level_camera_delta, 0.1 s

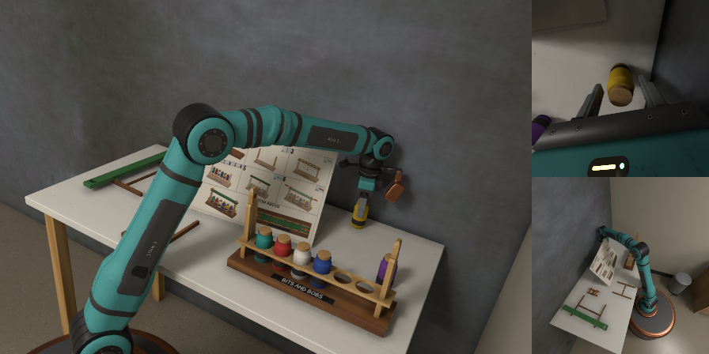R 371 668 1180, 1 100 0, 30 0 96, 63. Camera 735, 4 44 89, 100 -10 0

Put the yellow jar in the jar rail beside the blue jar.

R500500500500501500460
